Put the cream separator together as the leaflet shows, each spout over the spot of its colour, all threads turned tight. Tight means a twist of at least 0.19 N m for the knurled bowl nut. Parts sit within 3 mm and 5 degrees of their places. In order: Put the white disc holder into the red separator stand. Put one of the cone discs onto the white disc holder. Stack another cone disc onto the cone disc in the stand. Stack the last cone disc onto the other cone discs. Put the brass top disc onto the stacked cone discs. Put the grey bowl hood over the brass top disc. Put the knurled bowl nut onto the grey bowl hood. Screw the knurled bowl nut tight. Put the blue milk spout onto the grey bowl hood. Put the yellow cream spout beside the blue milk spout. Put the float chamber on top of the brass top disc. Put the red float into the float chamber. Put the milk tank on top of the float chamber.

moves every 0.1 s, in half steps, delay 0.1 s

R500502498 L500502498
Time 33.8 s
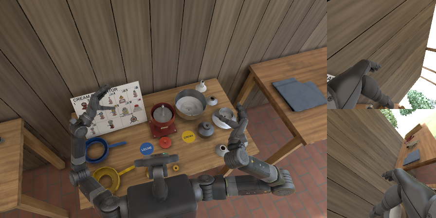C557 R571695377456509589590501545096t515488623i521606624m504606625r487607622l472604602e630739310 L434713406596483524528532410096t515512623i521394624m504394625r487393622l472396602e385797332

L497504496497498504500
L491510491495494507500
L486516486490488513500
L482522481487482518500
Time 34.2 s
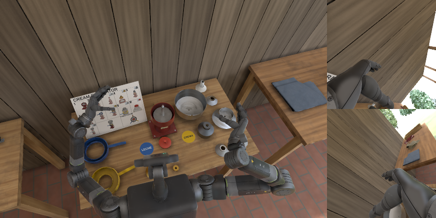C557 R571696377456509589590501545096t515488623i521606624m504606625r487607622l472604602e630739310 L432715405595488528531530410096t515512623i521394624m504394625r487393622l472396602e382796329

L483522479485480522500
L485522480481478524500
L485520480479478523500
L487518480479478523500
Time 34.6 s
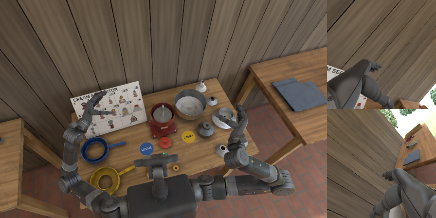C557 R571696377456509589590501545096t515488623i521606624m504606625r487607622l472604602e630739310 L429720402591506541539525411096t515512623i521394624m504394625r487393622l472396602e376791323

L486518482479478523500
R500500500 L486518484479476523500
L488518484477476521500
L488518484475478521500
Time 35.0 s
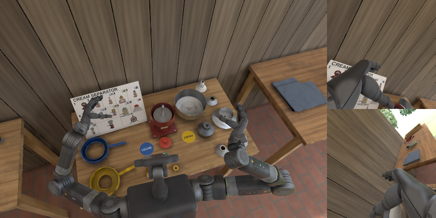C557 R571695377456509589590501545096t515488623i521606624m504606625r487607622l472604602e630739310 L425725399578530554551518416096t515512623i521394624m504394625r487393622l472396602e369780317

L490518485475478519500
L488518486475478519500
L488518486473478519500
L488518484473478519500
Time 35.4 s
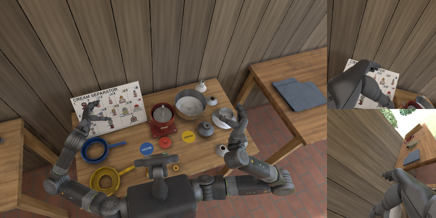C557 R571695377456509589590501545096t515488623i521606624m504606625r487607622l472604602e630739310 L423728396566547558561512422096t515512623i521394624m504394625r487393622l472396602e368773318

L488520484474478517500
L488522484472478514500
L486522486472478514500e504460513
L486522486474480513500e502456502
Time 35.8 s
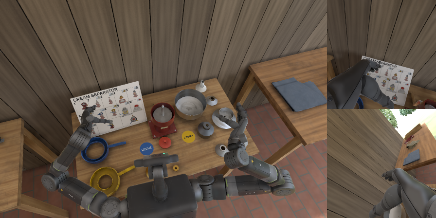C557 R571695377456509589590501544096t515488623i521606624m504606625r487607622l472604602e630739310 L419733393550565557572504431096t515512623i521394624m504394625r487393622l472396602e369764321

L488520486478482511500e499462496
L487518488483486508500e499470494
L491512493489492505500e499484496
Le498496498
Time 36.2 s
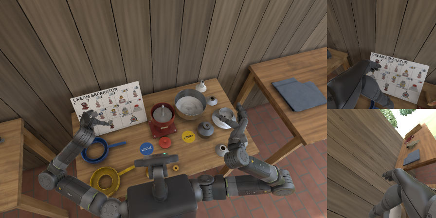C557 R571695377456509589590501545096t515488623i521606624m504606625r487607622l472604602e630739310 L416737390538576552580500440096t515512623i521394624m504394625r487393622l472396602e369756320

L500504498
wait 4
L500502500
L500504500
hold
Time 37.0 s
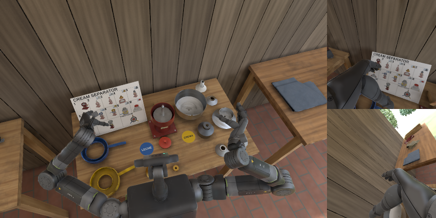C557 R571695377456509589590501545096t515488623i521606624m504606625r487607622l472604602e630739310 L416738390538577551580500440096t515512623i521394624m504394625r487393622l472396602e369756320

hold
hold
B502495500
B506482500
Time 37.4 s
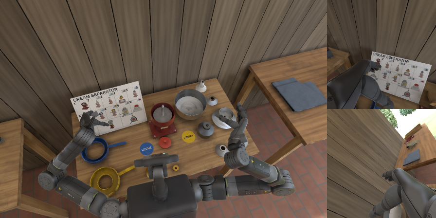C557 R571695377456509589590501545096t515488623i521606624m504606625r487607622l472604602e630739310 L416738390538577551580500440096t515512623i521394624m504394625r487393622l472396602e369756320

B511468500
B515458500
B515458500
B512466500
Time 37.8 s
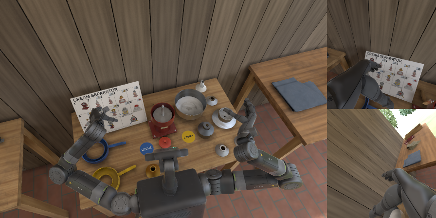C557 R584696385456509589590501544096t515488623i521606624m504606625r487607622l472604602e640739317 L429738398538577551580500440096t515512623i521394624m504394625r487393622l472396602e380756327

B506482500
hold
hold
hold
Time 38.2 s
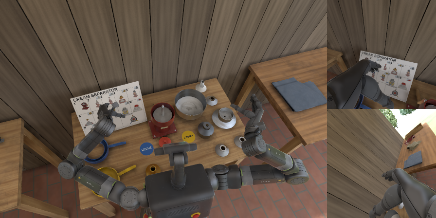C557 R590695389455509589589501545096t515488623i521606624m504606625r487607622l472604602e649739322 L435738402538577551580500440096t515512623i521394624m504394625r487393622l472396602e388756332

hold
hold
hold
hold
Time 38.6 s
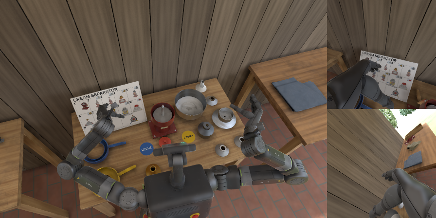C557 R590695389456509589590501545096t515488623i521606624m504606625r487607622l472604602e648739322 L435738402538577551580500440096t515512623i521394624m504394625r487393622l472396602e388756332

E499496
E497478
E493453
E490436
E490438
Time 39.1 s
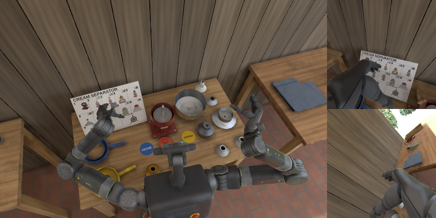C557 R590695389456509589590501545096t515488623i521606624m504606625r487607622l472604602e649739322 L435738402538577551580500440096t515512623i521394624m504394625r487393622l472396602e388756332

hold
hold
hold
hold
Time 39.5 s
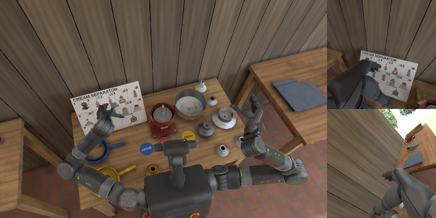C557 R590695389456509589590501545096t515488623i521606624m504606625r487607622l472604602e649739322 L435738402538577551580500440096t515512623i521394624m504394625r487393622l472396602e388756332

hold
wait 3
Ri499500500m500490500r500497501
Ri497500500m500466493r500476499l501488505
Ri495500500m501445471r501442481l504457504
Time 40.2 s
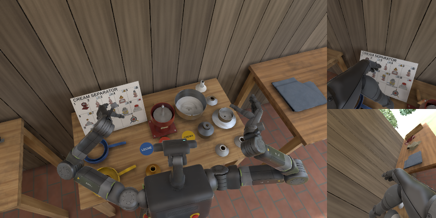C557 R590695389456509589590501545096t515488623i521606624m504600625r487604622l472604602e649739322 L435738402538577551580500440096t515512623i521394624m504394625r487393622l472396602e388756332

Ri495500500m502452457r502441455l507438480
Rm501474462r502463451l506451456
Rr502490468l503479457
Rm501497492r501499489l500498479
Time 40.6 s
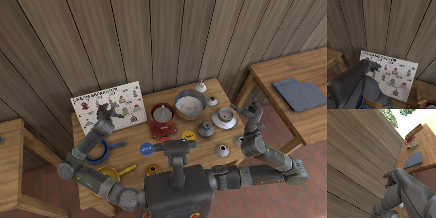C557 R590695389456509589590501545072t515488623i515605624m506544580r490540573l479538568e649739322 L435738402538577551580500440096t515512623i521394624m504394625r487393622l472396602e388756332

Rm501500495l500500495
Rr500501496l500501496
hold
Rr500500498l501500498
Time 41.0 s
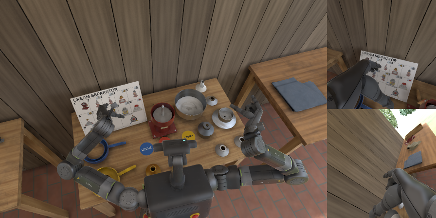C557 R590695389456509589590501545072t515488623i515605624m507544575r490540568l478539561e649739322 L435738402538577551580500440096t515512623i521394624m504394625r487393622l472396602e388756332

Rr500500499l501500500
R502506504t500504501i500491502
R504516518498498500500t500509502i500485502
R509530537496498498500t500511501i500484501
R513544559494496495500t500513500i500489500
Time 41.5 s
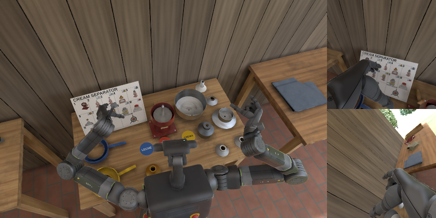C557 R590697391455510589589501545060t515494625i515593626m507544575r490540567l479539560e649742326 L435738402538577551580500440096t515512623i521394624m504394625r487393622l472396602e388756332

R515556574490496495500t500510500i500489500
R517564582488494495500t500511500i500495500
R518566586489494493500t500512500i500496500
R520566588489494493500t499500500
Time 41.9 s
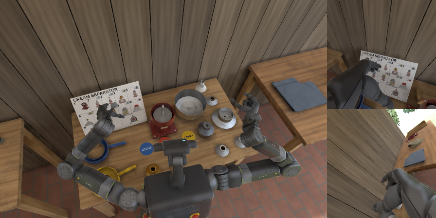C557 R593709407452517586587501549040t515508625i515582626m507544575r490540567l479539560e650757341 L435738402538577551580500440096t515512623i521394624m504394625r487393622l472396602e388756332

R520568590487494493500t500508500i501487499m500500498r500500498l500500498
R518568590485492491500t500501500i500497500m499500500r500500499l500500499
R518566588485492491500t500503500
R518568588487492491500t500501499m500500501r500500501l500500501
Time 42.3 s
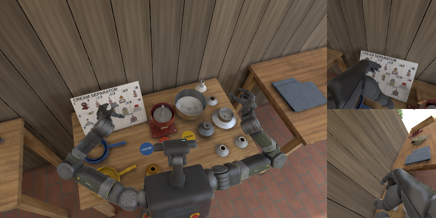C557 R597723426449529581585501553031t515514625i516575625m506544574r490540565l479539559e646772353 L435738402538577551580500440096t515512623i521394624m504394625r487393622l472396602e388756332

R514568590487492491500t500502500e496518504
R506568589485492489500t500501500e502492498
R502566587485492489500e497484510
R496566586487492489500e483506535
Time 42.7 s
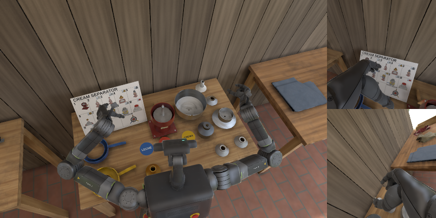C557 R600736442446540575581501558031t515515624i515578626m506544574r490540566l479539560e645774353 L435738402538577551580500440096t515512623i521394624m504394625r487393622l472396602e388756332

R490568589487492489500
R480566589485492489500
R474564584485492489500
R469564582487492487500
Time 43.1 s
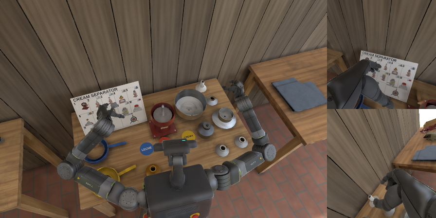C557 R598751461446552566578501563031t515515625i515578626m506544574r490540566l479539560e639778364 L435738402538577551580500440096t515512623i521394624m504394625r487393622l472396602e388756332

R464564583489492487500
R462564583489492489500
R463562581489492489500
R463564581489494489500
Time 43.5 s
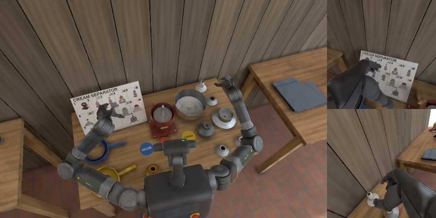C557 R590767480447564556573500569031t515515625i515578626m506544574r490540566l479539560e624784380 L435738402538577551580500440096t515512623i521394624m504394625r487393622l472396602e388756332

R461564581491494489500
R460566583491494491500
R463564581493494491500e432490546
R467560571495496491500
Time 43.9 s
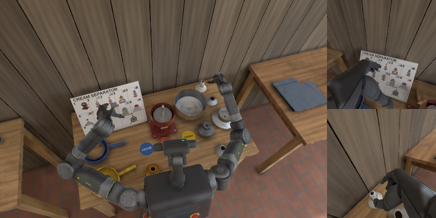C557 R583780495449571548569501572031t515515625i515578626m506544574r490540566l479539560e613785388 L435738402538577551580500440096t515512623i521394624m504394625r487393622l472396602e388756332

R473554560497498494500
R480548542
R490534523500500498500
R499516508
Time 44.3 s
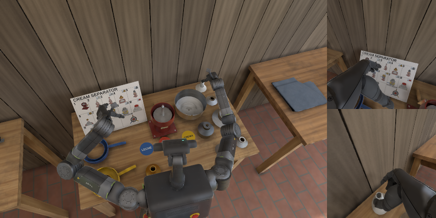C557 R576793508451576544567500574031t515515625i515578626m506544574r490540566l479539560e600783395 L435738402538577551580500440096t515512623i521394624m504394625r487393622l472396602e388756332

hold
hold
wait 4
R500498496
hold
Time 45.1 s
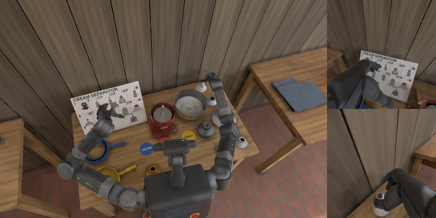C557 R576795509452576544567500574031t515515625i515578626m506544574r490540566l479539560e600783395 L435738402538577551580500440096t515512623i521394624m504394625r487393622l472396602e388756332

hold
hold
R500514500t500504500i500496500
R498532502500500502500t500505500i500495500
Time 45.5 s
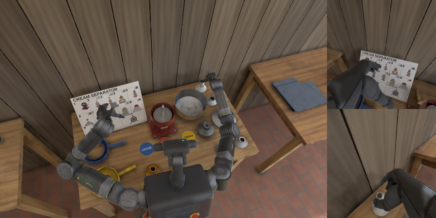C557 R576794509452575544567499574031t515515625i515578626m506544574r490540566l479539560e600783395 L435738402538577551580500440096t515512623i521394624m504394625r487393622l472396602e388756332

R498548502t500505500i500495500
R498552502t500505500i500495500
R500548500t500504500i500495500
R500538500t500504500i500494500
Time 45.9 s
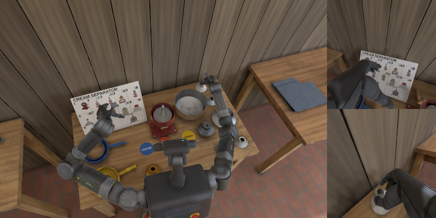C557 R576805510451575544567500574020t515522625i515571626m506544574r490540566l479539560e599788394 L435738402538577551580500440096t515512623i521394624m504394625r487393622l472396602e388756332

R500520498t500505500i500494500
Rt500505500i500494500
Rt500505500i500494500
Rt500503499i500496499
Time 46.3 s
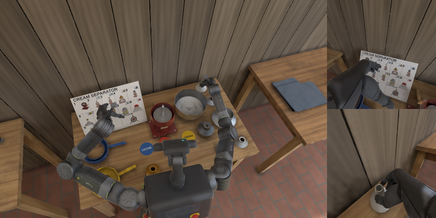C557 R576808510451575544567500574014t515526625i515566626m506544574r490540566l479539560e599789394 L435738402538577551580500440096t515512623i521394624m504394625r487393622l472396602e388756332

Rt500511497i501489496m500500498r500500498l500500498
Rt502518495i503482494m500500497r500500497
Rt502521493i503481493m500500497l501500497
Rt502521494i503481494m500500497r500500497
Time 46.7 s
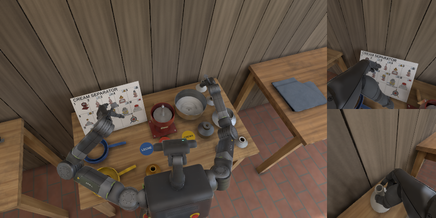C557 R576808510451575544567500574012t515527624i515564625m506544572r490540564l479539557e599789394 L435738402538577551580500440096t515512623i521394624m504394625r487393622l472396602e388756332

Rm500500497r500500497l501501497
Ri503481493m500500497r500500497
Rm500500497r500500497l500500498
R500490498m500500497r500500497l500500498
R500470496
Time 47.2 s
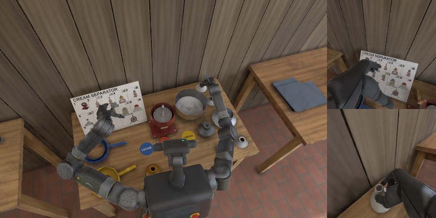C557 R576808510451575544567500574012t515527624i515564625m507544568r490540560l479540554e599789394 L435738402538577551580500440096t515512623i521394624m504394625r487393622l472396602e388756332

R497444488m500500497r500501498l500501498
R490426473500496500500e522476500
R483412462498494500500m500500497r499501498
R478404456498492500500
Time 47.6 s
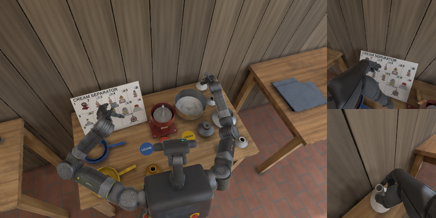C557 R574796506451575543566500575012t515527624i515564625m507544565r491541558l479541552e603785394 L435738402538577551580500440096t515512623i521394624m504394625r487393622l472396602e388756332

R470402453500490500500m500501498r499501499l500501499
R462404450500488500500
R457410444500486500500
R454420436500486500500r500502499
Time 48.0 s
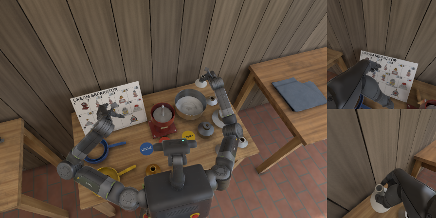C557 R568776496448576540561500579012t515527624i515564625m507545562r490542556l478542551e605780394 L435738402538577551580500440096t515512623i521394624m504394625r487393622l472396602e388756332

R454428430500486500500e514480499
R453434423500486500500e512480499
R453438419500486500500e508482501
R449440417500484502500e500482502
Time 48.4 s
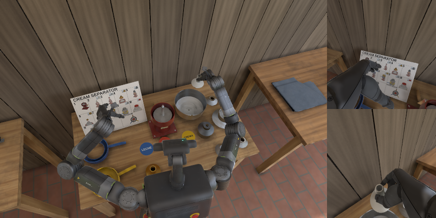C557 R559763484445576535554500584012t515527624i515564625m507545562r490543556l478542551e607777394 L435738402538577551580500440096t515512623i521394624m504394625r487393622l472396602e388756332

R445444417498484500500e495480506
R443446419498484500500
R441452416500484500500
R439454416500484502500
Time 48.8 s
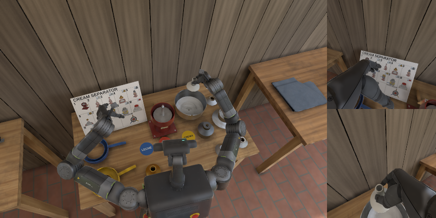C557 R548751466442576529545500589012t515527624i515564625m507545562r490543556l478542551e606773395 L435738402538577551580500440096t515512623i521394624m504394625r487393622l472396602e388756332

R437456416500486502500
R433458420498486500500e469470515
R429464421498486500500e479454510
R423466423500486500500e491438505
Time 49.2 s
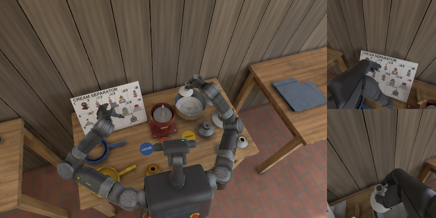C557 R532740447438575522534500594012t515527624i515564625m507545562r490543556l478542551e600765398 L435738402538577551580500440096t515512623i521394624m504394625r487393622l472396602e388756332

R418474426500488500500e490434503
R414482434500488500500e478438504
R411486442500488500500e463446507
R414494450500490500500e451464512
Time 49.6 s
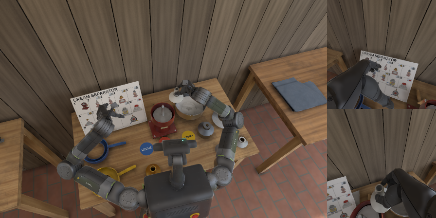C557 R517736434437576518527500596012t515527624i515564625m507545562r490543556l478542551e597755399 L435738402538577551580500440096t515512623i521394624m504394625r487393622l472396602e388756332

R429500462e449478511
R448508471500496502500
R470506479
hold
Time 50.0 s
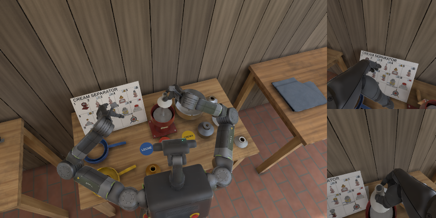C557 R502736426436576515523500597012t515527624i515564625m507545562r490543556l478542551e588750401 L434738402538577551580500440096t515512623i521394624m504394625r487393622l472396602e388756332

hold
hold
R502502498
R502504498t500521494
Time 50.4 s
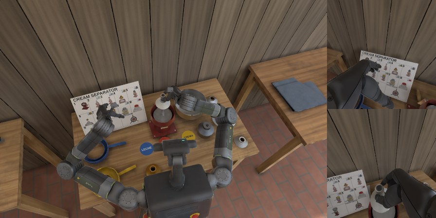C557 R500736425436575514522500598012t515527624i515564625m507545562r490543556l478542551e587750401 L435738402538577551580500440096t515512623i521394624m504394625r487393622l472396602e388756332

R503514494
R501526492
R501544492498500498500
R500554496t503521494i503481494
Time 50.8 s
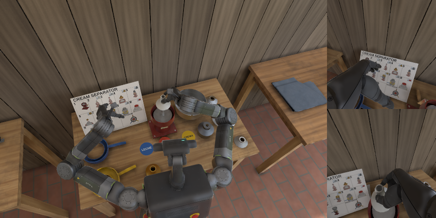C557 R500739424436575514522500598012t513527624i515564625m507545562r490543556l478542551e587752401 L435738402538577551580500440096t515512623i521394624m504394625r487393622l472396602e388756332

R502560498
R502562498
R498572498
R500564498
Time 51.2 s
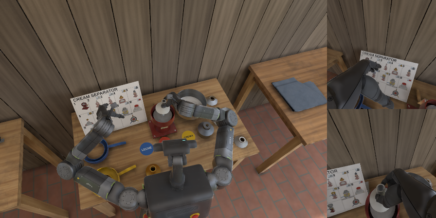C557 R500751424436576514522501598011t515528624i515564625m507545562r490543556l478542551e590759401 L435738402538577551580500440096t515512623i521394624m504394625r487393622l472396602e388756332

R502562496e518532496
R504556496
R504546496
R504534498
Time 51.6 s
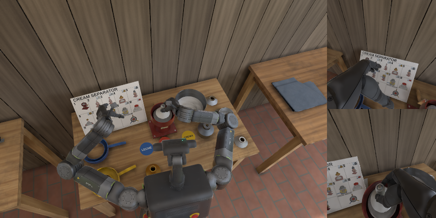C557 R500765424436576514522501598011t515528624i515564625m507545562r490543556l478542551e594768400 L434738402538577551580500440096t515512623i521394624m504394625r487393622l472396602e388756332

R504520498
hold
hold
hold
